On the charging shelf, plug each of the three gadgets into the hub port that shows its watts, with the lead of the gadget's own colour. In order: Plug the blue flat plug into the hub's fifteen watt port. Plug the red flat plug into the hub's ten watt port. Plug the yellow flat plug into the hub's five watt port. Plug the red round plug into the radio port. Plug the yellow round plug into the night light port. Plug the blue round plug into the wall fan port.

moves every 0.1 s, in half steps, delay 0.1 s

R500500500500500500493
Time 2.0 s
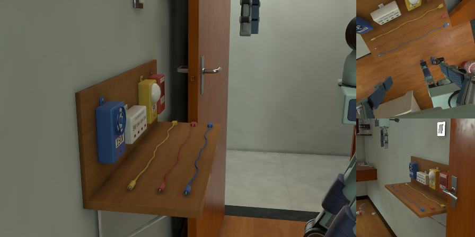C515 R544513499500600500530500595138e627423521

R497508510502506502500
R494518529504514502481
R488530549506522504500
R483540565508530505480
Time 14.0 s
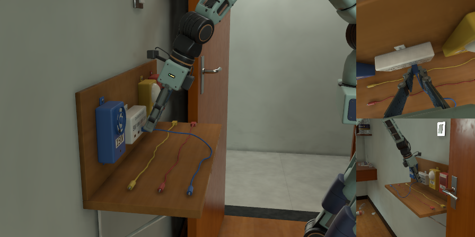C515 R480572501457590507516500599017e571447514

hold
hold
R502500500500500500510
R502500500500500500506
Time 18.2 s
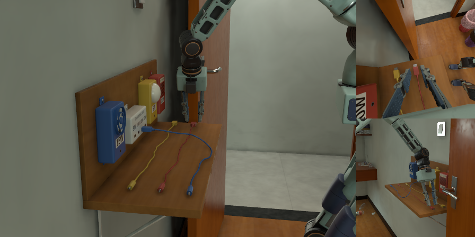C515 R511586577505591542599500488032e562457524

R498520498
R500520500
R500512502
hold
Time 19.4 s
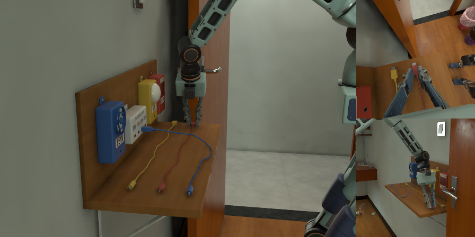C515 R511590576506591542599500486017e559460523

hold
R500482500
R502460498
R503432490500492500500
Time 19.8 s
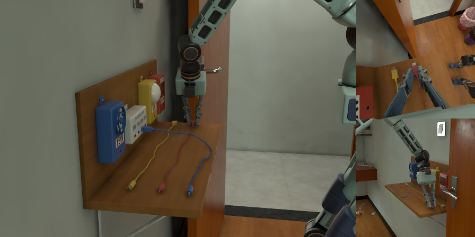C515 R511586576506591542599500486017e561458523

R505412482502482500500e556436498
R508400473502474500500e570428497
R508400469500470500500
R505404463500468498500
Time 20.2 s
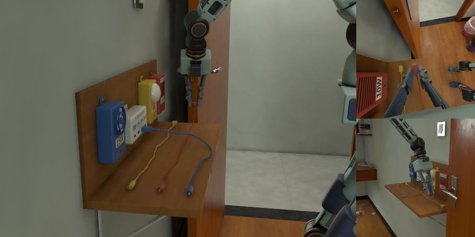C515 R512566571497590543600501504017e576443522

R503410456500466498500
R498426444500466498500
R493444434500466500500
R486464423500464500500
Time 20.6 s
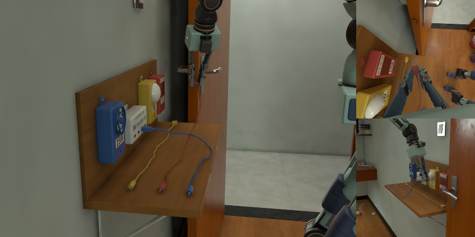C515 R512549559486590541595501530017e591433520

R486480419500464500500
R481494411500462500500
R479504405500462500500
R477510404500462500500
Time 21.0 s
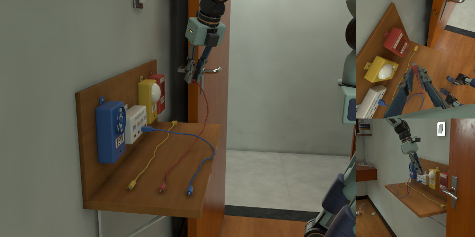C515 R508547540476590536583500555017e596431517

R475514404500464500500
R477516404500464500500
R475516404500462500500
R473520408500462500500
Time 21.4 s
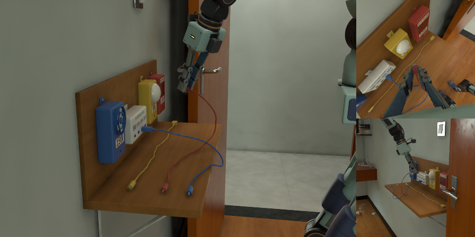C515 R503550519467590528565500576017e594432513

R471528414500464500500
R468536420498462500500
R465546431498462500500
R461554441500462502500
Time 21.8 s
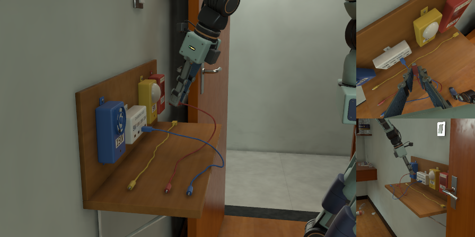C515 R496557501461590518541500591017e587436509

R458562449500464502500
R453562457500468500500
R454554471500474500500
R461534489
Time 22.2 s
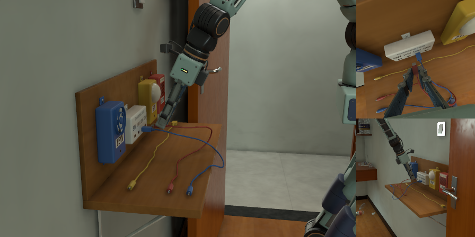C515 R487570492458590509519499598017e575445507

R472516500498494502500
R484504503
R492502503
hold
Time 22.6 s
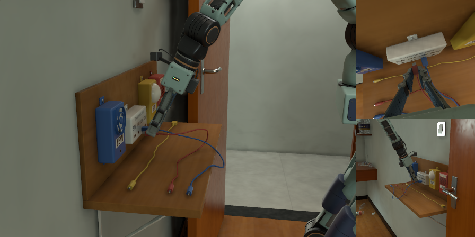C515 R483573492457590507516500599017e572448508

hold
hold
hold
hold
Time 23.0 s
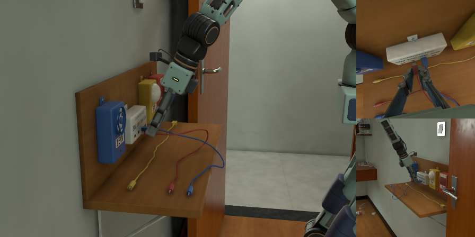C515 R483573492457590507516500599017e572448508

R496498502
R492498503
R490500503
R490500503
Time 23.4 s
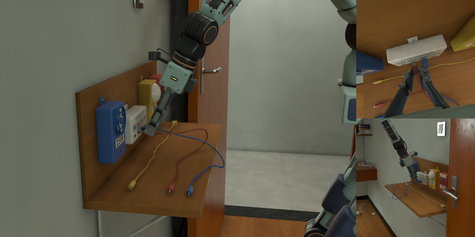C515 R481572493457590507516500599017e571448508

R488500501
R488498501
R486500503
R484500503
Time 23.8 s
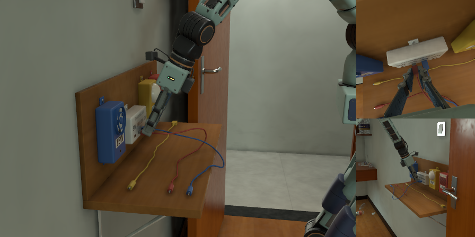C515 R480572493458590507516500599017e570449509

R480498504
R476498506
R474498506
R470498506
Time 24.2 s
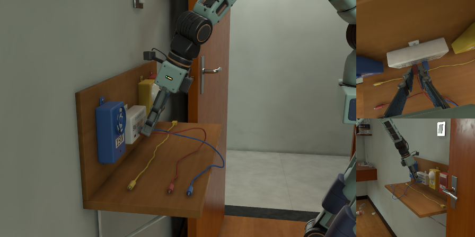C515 R479572493459591507516499599017e569450511

R466498507
R468498506
R498502500500500500500
R498502500500500502500
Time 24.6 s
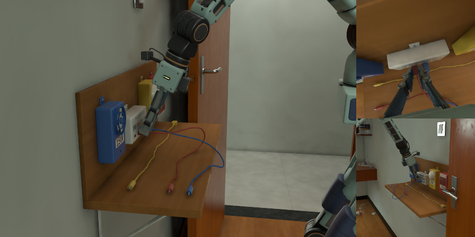C515 R478572493460591507516499599017e569451511

hold
hold
hold
hold
R500500502500502504500
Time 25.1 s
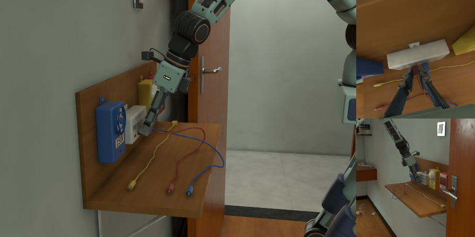C515 R478572493459591507516499599017e569450511

R504500502
hold
hold
R502498502500500500510
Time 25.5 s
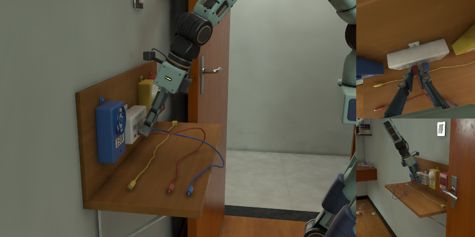C515 R478572493457590507517500599017e570450509

R502498502500500500506
R502498500
hold
R502498500
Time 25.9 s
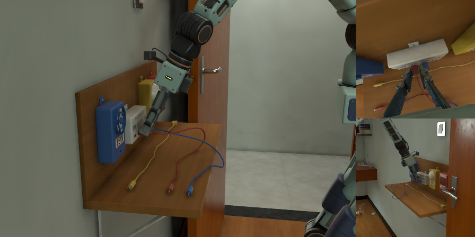C515 R479572493457590507516500599023e570449509

R506484500
R514468501500502500500
R531454514500512500500
R548452530498524500504
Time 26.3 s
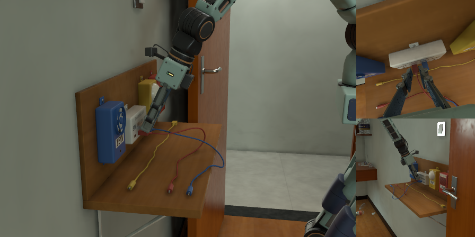C515 R481568493457590508518500598023e575445510

R556460546496532502500
R554474556498536502505
R545484565498538502500
R536490571498540502500
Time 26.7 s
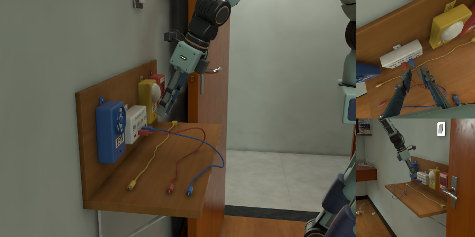C515 R492560504458589516541502591029e585437509

R526496578498540502500
R518502583498540502504
R514504583498538502500
R512506583498538502500
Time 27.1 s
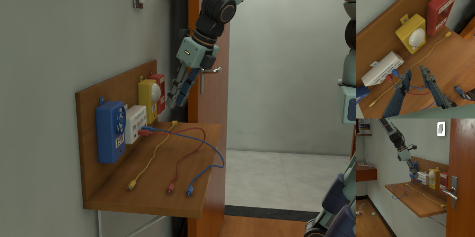C515 R497559521463589526566505575033e587436510

R512506583498538502500
R510504583498540502504
R510504583498540502500
R512506583498538502500
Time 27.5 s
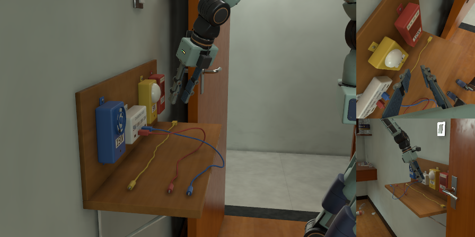C515 R500560539470589535585508553037e584438512

R513506585498538502500e482510521
R510508583498538504504e480512524
R508516582498538504500
R504526580498538502500
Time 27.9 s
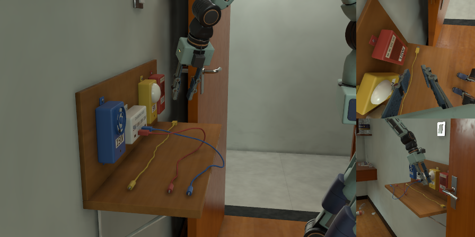C515 R502562557479589540596511526041e579440517

R496540577498538502500
R489556571498538504500
R485570563498534504500
R484572551500528502500
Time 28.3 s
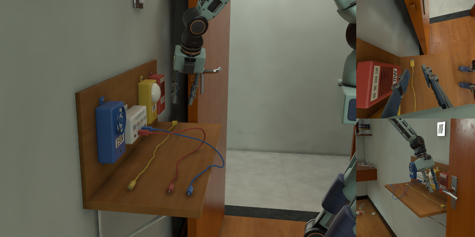C515 R501572573490590543599512497041e567451521

R486560531500518502500
R491540509
R498520500
R500508500
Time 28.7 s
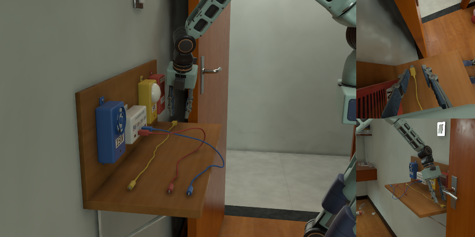C515 R499584579494590544598513486041e560459523

hold
R500500500
hold
hold
R496502500500502500506
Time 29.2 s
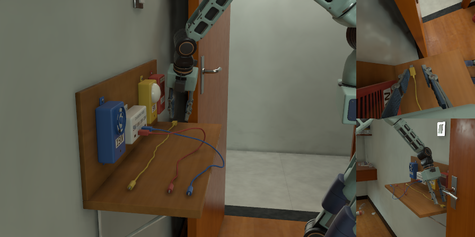C515 R499584579493590544598514487041e560459522

R494504498
R494506498500502500500
R498508498
R500510500
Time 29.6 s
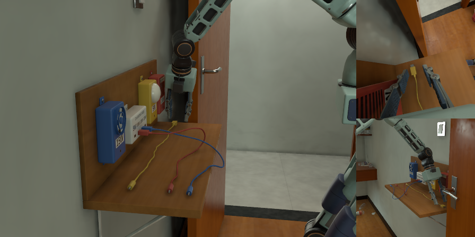C515 R498585579494590544598514485047e559461522

R500512500
R500512500
R500510500
R500510500
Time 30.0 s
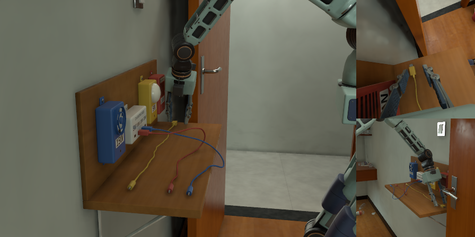C515 R498588579494590544598514485047e558462522

R500510500
R500512500
R500500500
hold
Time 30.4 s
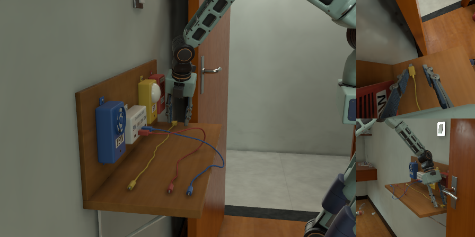C515 R498589579494590544598513485047e557463522

hold
hold
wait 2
R500500500500500500460
R500500500500500500460
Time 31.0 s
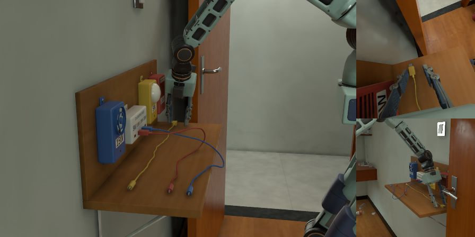C515 R498589579494590544598514485047e558463522

R500500500500500500460
R500500500500500500463
hold
hold
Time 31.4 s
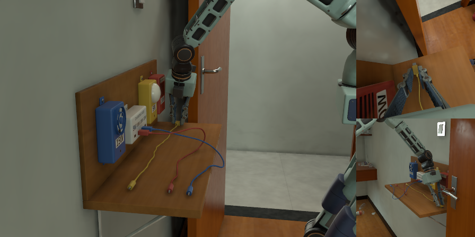C515 R498589579494590544598514485018e558463522

hold
hold
R502482500
R506458498
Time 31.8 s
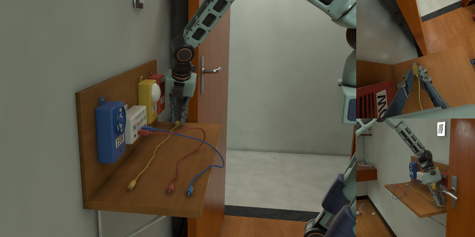C515 R498589579494590544598513485017e558462522

R513430489500492500500
R520412478500482500500
R526402470500474500500
R527400466500470498500
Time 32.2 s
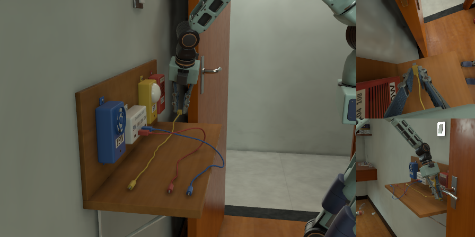C515 R501573576489590543599514495017e571448520

R525404458500468498500
R520412448502466498500
R515428437502464498500
R508446425500462498500
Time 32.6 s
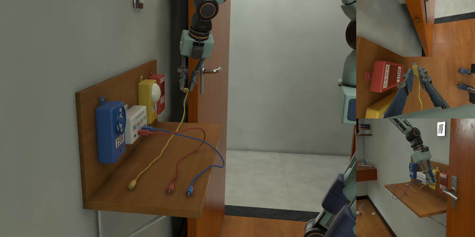C515 R506552566479589540597514520017e589434520

R500466416500462498500
R493484408500464500500
R489498403502462500500
R484506399500462500500
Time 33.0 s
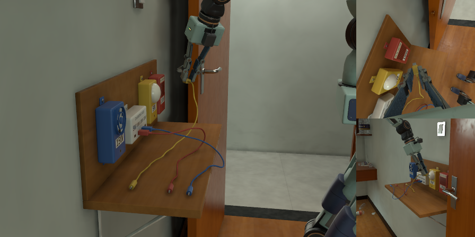C515 R506546549470589534589514543017e597430518

R484510395500462498500
R484512395500462500500
R484512395500462500500
R484512397500462500500
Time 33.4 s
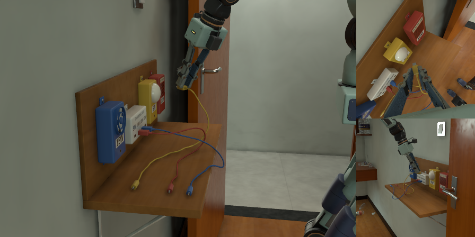C515 R503548524461589524571512569017e598430514

R480516399500462500500
R476522402500460500500
R473532410500460500500
R470540418500462500500
